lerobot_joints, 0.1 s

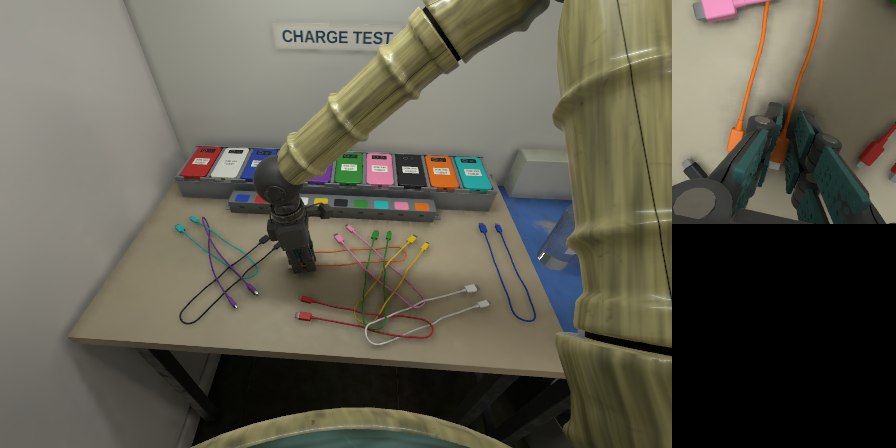R joints 127 16 42 119 -68 -52 -5, 595 -35 821, -1 -12 -99, -99 12 0, 14. Torso joints 544. Base. Camera 129 -16 1395, 70 -14 -70, -19 -98 0
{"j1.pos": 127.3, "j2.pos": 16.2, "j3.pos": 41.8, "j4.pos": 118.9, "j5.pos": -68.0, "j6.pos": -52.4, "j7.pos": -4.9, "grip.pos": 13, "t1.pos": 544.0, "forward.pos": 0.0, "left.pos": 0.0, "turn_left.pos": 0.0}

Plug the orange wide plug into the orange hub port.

{"j1.pos": 127.4, "j2.pos": 15.6, "j3.pos": 42.3, "j4.pos": 118.4, "j5.pos": -67.2, "j6.pos": -52.9, "j7.pos": -4.9, "grip.pos": 0, "t1.pos": 543.8, "forward.pos": 0.2, "left.pos": 0.0, "turn_left.pos": 0.0}
